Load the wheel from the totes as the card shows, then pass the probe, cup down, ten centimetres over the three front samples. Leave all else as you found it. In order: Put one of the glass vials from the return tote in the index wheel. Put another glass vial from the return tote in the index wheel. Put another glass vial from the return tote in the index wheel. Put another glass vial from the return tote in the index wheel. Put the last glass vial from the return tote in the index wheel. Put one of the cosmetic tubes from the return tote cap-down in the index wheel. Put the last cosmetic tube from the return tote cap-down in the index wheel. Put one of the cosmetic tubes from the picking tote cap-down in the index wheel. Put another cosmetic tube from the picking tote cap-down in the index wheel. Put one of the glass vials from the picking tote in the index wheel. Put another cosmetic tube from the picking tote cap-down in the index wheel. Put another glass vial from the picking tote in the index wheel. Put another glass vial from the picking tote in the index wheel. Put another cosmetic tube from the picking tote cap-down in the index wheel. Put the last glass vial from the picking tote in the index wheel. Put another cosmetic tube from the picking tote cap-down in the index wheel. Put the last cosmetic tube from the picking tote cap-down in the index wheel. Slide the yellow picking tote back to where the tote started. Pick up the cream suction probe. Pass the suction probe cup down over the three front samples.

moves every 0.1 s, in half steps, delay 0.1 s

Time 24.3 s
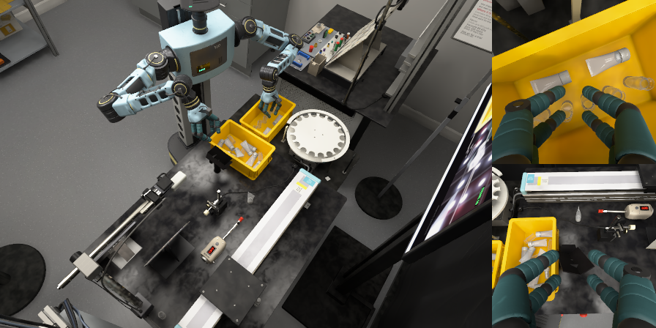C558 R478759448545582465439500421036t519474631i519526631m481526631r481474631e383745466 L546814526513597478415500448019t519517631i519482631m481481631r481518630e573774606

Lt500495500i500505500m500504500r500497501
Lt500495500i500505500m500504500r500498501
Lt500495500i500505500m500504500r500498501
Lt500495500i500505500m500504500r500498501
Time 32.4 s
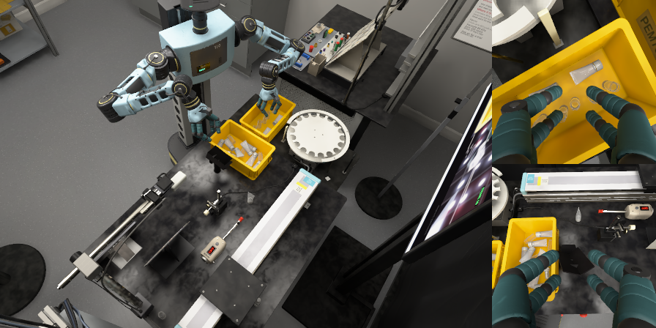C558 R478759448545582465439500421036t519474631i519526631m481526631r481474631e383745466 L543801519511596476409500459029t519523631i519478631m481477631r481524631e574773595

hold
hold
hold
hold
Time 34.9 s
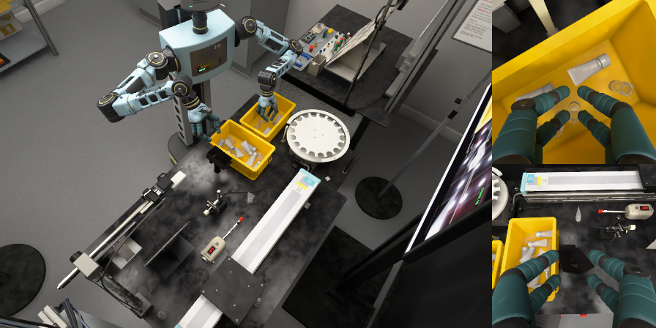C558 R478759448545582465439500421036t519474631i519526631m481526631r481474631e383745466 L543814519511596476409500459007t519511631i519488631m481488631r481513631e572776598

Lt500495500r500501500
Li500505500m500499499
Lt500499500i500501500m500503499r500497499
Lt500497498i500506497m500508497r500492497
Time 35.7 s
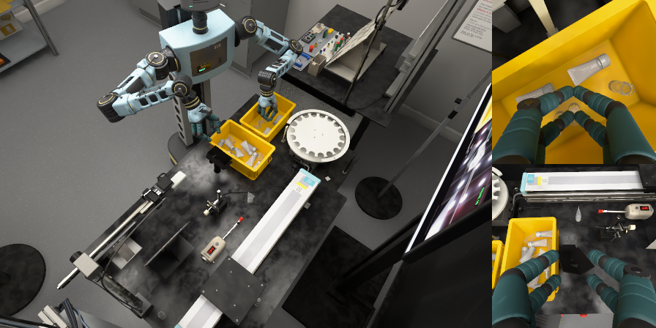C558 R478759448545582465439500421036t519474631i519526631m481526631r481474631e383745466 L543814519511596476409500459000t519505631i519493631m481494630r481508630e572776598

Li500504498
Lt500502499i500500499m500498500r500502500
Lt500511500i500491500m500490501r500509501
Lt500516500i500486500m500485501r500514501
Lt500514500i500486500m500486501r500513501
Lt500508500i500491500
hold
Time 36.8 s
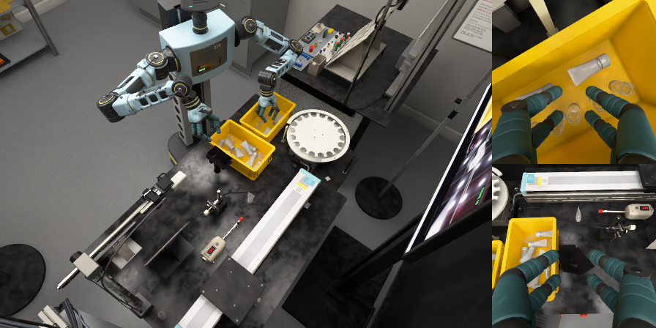C558 R478759448545582465439500421036t519474631i519526631m481526631r481474631e383745466 L543814519511596476409500459028t519522631i519478631m481478631r481523631e572776598

L500440500
L499430502
L499432502
L499444502e510478480
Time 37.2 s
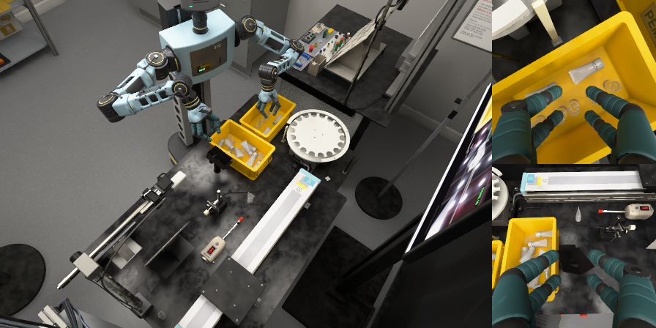C558 R478759448545582465439500421036t519474631i519526631m481526631r481474631e383745466 L543804519511596476409500459028t519522631i519478631m481478631r481523631e573774596

L501464503e507484486
hold
hold
hold
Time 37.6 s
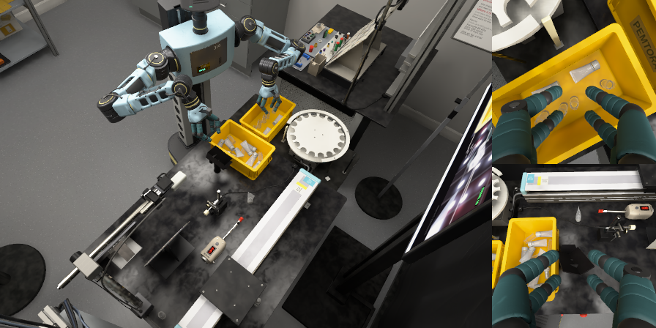C558 R478759448545582465439500421036t519474631i519526631m481526631r481474631e383745466 L543798519511596476409500459028t519522631i519478631m481478631r481523631e574771593

hold
L493498496496518507500
L487498491491538513500
L479496485486562520500
L474496480479576523500
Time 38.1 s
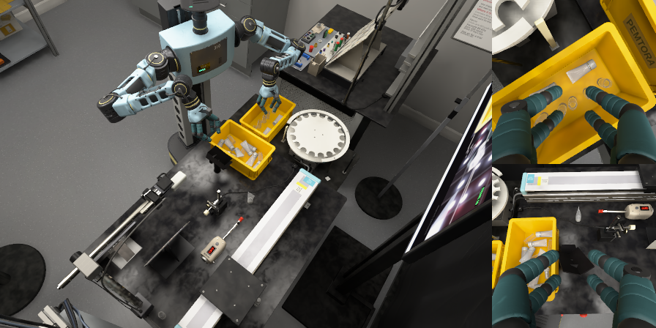C558 R478759447545582465439500421036t519474631i519526631m481526631r481474631e383745466 L542798518506596474405497468028t519522631i519478631m481478631r481523631e574771595

L476496481478570522500
L479496483478558518500
L482496487478550513500
L481498488478548513500
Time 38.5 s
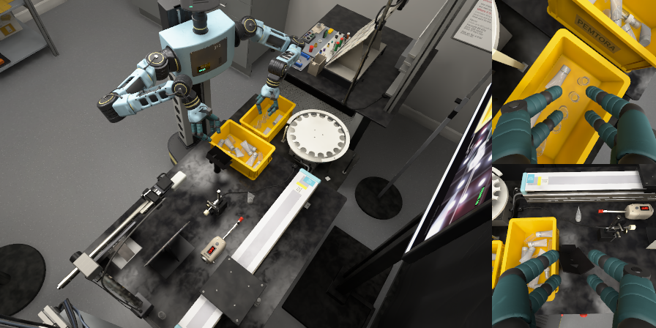C558 R478759448545582465439500421036t519474631i519526631m481526631r481474631e383745466 L537798514481592466402483509028t519522631i519478631m481478631r481523631e574771601

L480498486473550513500
L480498486470552514500
L482498487470546512500
L483498489472540511500
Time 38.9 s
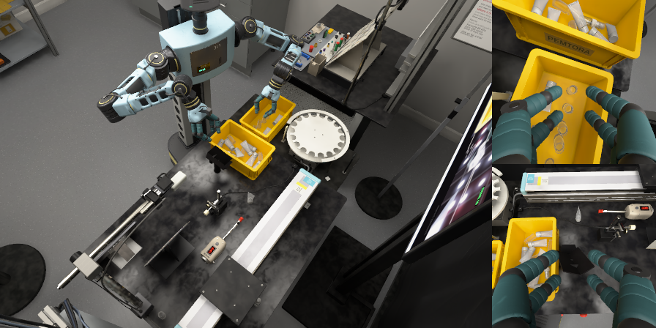C558 R478759448545582465439500421036t519474631i519526631m481526631r481474631e383745466 L534797512463584461411480541028t519522631i519478631m481478631r481523631e573773604

L479498487467542512500
L479498485460548513500
L481498484461544512500
L484502487466534510500
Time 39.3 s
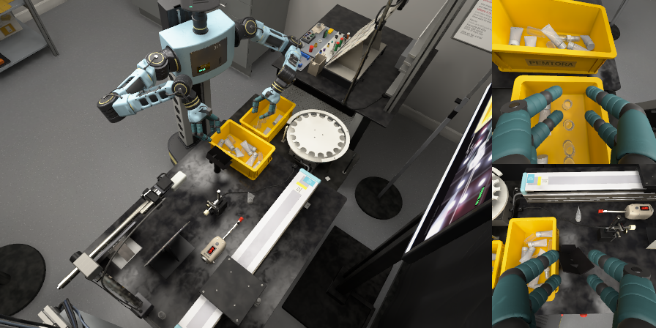C558 R478759448545582465439500421036t519474631i519526631m481526631r481474631e383745466 L530797509446573458427484566028t519522631i519478631m481478631r481523631e572776605

L485514490470528507500
L485530490471528508500
L490550493478522504500
L493564496485514504500
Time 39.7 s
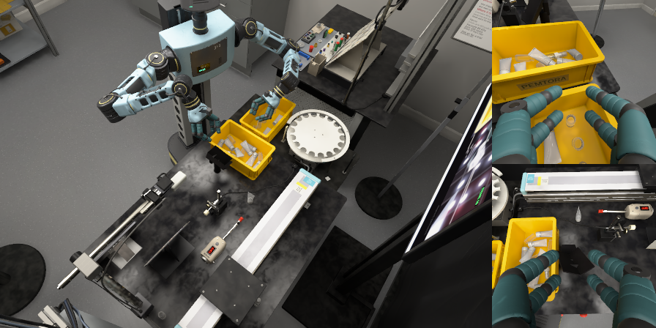C558 R478759448545582465439500421036t519474631i519526631m481526631r481474631e383745466 L527798507434561457443496582028t519522631i519478631m481478631r481523631e569781605

L496570500
L496564503t500496500i500504500m500504500r500495500
L499542502
Lt500496500i500504500m500504500r500495500
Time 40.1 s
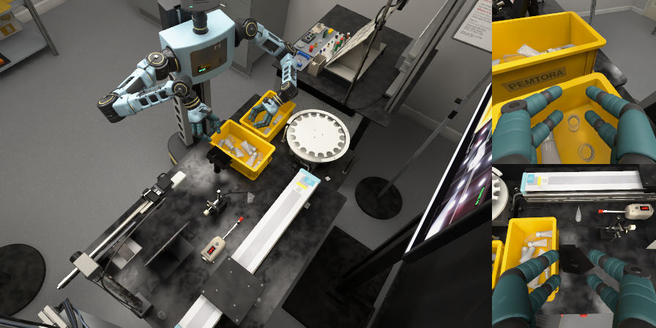C558 R478759448545582465439500421036t519474631i519526631m481526631r481474631e383745466 L526810506430557457448500585027t519522631i519478631m481478631r481522631e566786606

Lt500496500i500504500m500504500r500495500
Lt500496500i500504500m500504500r500495500
Lt500496500i500504500m500504500r500495500
Lt500496500i500504500m500504500r500495500
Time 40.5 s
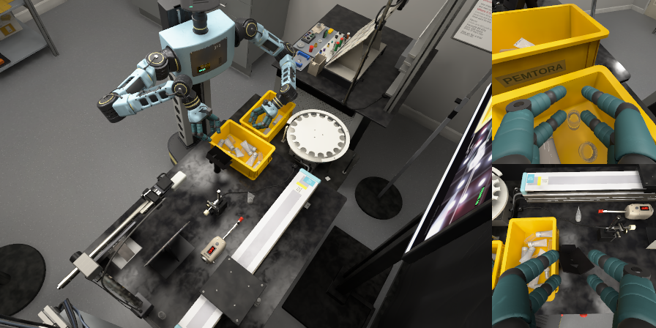C558 R478759447545582465439500421036t519474631i519526631m481526631r481474631e383745466 L526812506430557457448500585015t519515631i519484631m481484631r481515631e565786606

Lt500496500i500504500m500504500r500495500
Lt500496500i500504500m500504500r500495500
Lt500496500i500504500m500504500r500499500
L499500502t500496500i500504500m500499500
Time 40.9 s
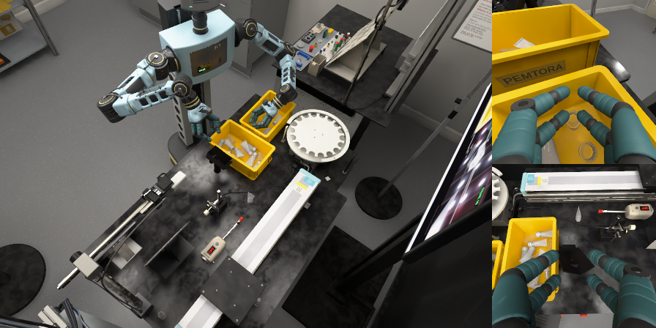C558 R478759448545582465439500421036t519474631i519526631m481526631r481474631e383745466 L526812506430557457448500585007t519511631i519488631m481487631r481511631e565786606

Lt500496500i500504500r500501499
Lt500496500i500504500
Lt500496500i500504500
Lt500499500i500501500m500502500r500498500
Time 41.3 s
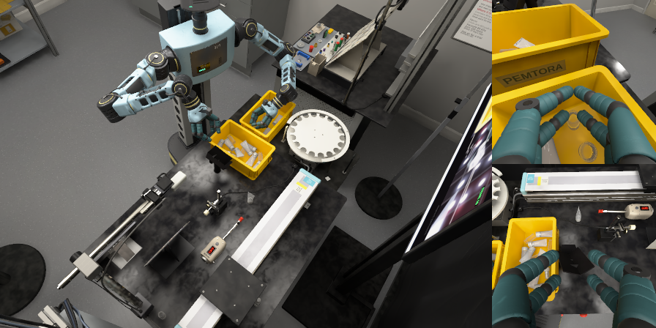C558 R478759448545582465439500421036t519474631i519526631m481526631r481474631e383745466 L526812506430557457448500585000t519507631i519492631m481486631r481512631e565786606

Lt500497498i500505497m500507498r500493498
Lt500498498i500504497m500505498r500495498
Lt500497498i500505498m500505498r500494498
Lt500497499m500504499
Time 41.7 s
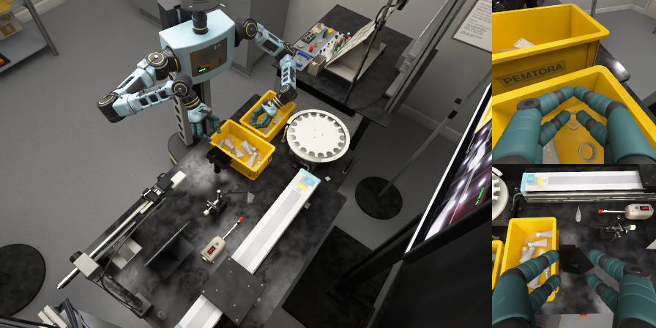C558 R478759448545582465439500421036t519474631i519526631m481526631r481474631e383745466 L526812506430557457448500585000t519506630i519493630m481489630r481510630e565786606

hold
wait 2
Lt500500499i500502499m500499500r500501500
Lt500508500i500494500m500493501r500508501
Lt500515500i500486500m500488501r500514501
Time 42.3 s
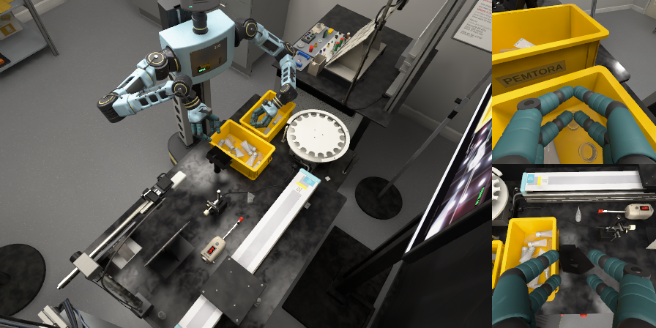C558 R478759448545582465439500421036t519474631i519526631m481526631r481474631e383745466 L526812506430557457448500585000t519506631i519493631m481491630r481507630e565786606

Lt500515501i500485501m500487502r500515502
Lm500488501r500511501
Li500494500m500491500r500505500
Li500495500m500493500r500502500
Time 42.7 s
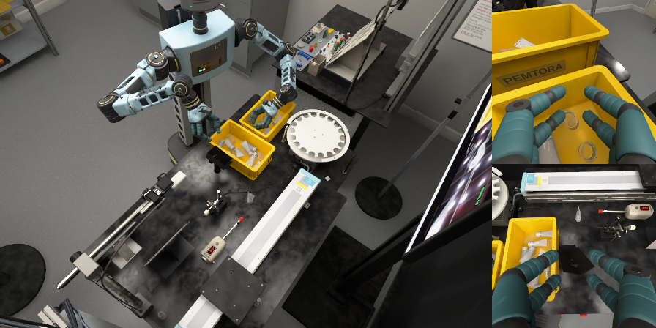C558 R478759448545582465439500421036t519474631i519526631m481526631r481474631e383745466 L526812506430557457448500585025t519522631i519481631m481478631r481522631e565786606

Li500495500
L499486502m500498500
L499468502m500502500
L499446502i500497501m500504500
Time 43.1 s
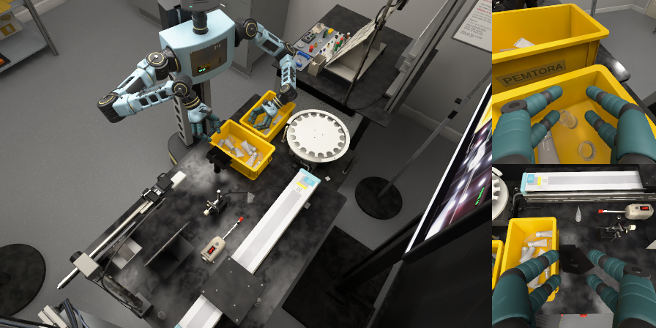C558 R478759448545582465439500421036t519474631i519526631m481526631r481474631e383745466 L526812506430557457448500585029t519522631i519477631m481473631r481523631e565786606

L499430502i500500501
L499428502i500501500e517476488
L499438502i500502500e514478489
L499458502
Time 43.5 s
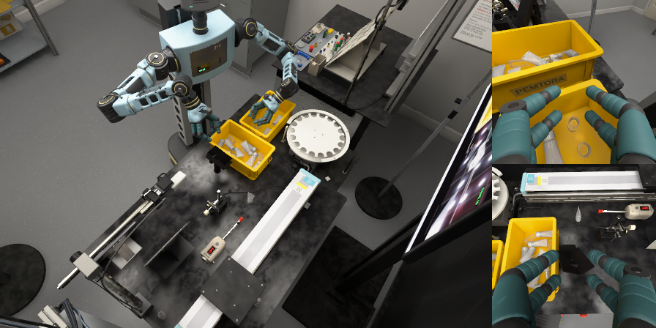C558 R478759448545582465439500421036t519474631i519526631m481526631r481474631e383745466 L526800506430557457448500585030t519522631i519476631m481477631r481523631e568782605

L499478502
hold
hold
hold
